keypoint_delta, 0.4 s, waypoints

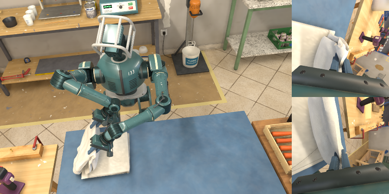R -371 1107 858, -69 71 -12, -70 -70 -12, 9. L -358 1115 693, -70 70 -12, -69 -71 -11, 10. Base. Camera 1289, -4 72 70, 100 6 0

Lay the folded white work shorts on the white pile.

R594590511493493499500499500 L591584510499499501492493500 B500500500
